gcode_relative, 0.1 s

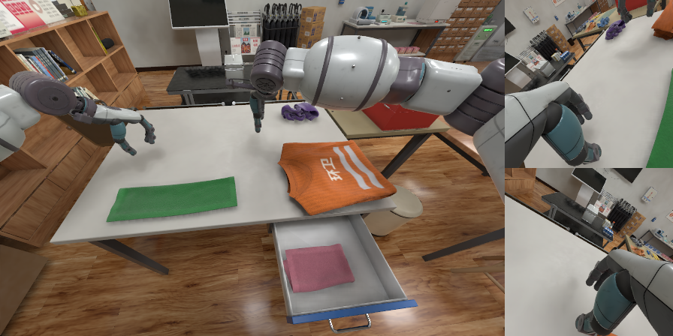R 784 -84 982, 0 0 -100, 99 -12 0, 62, tips 21 17 154, 30 99 154, 6 100 155. L 729 349 947, -4 1 -100, -85 53 4, 52, tips 22 -22 153, 30 -94 154, 6 -94 155. Base. Head -6 49. Camera 225 -8 1349, 66 -6 -75, -10 -100 0

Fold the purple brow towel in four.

T1 G91 G1 X9.6 Y-12.5 Z2.1 A-0.1 B-0.8 C-0.2 S62.6
T2 G91 G1 X5.3 Y-5.0 Z0.9 A-0.2 B-0.1 C-3.1 S52.1
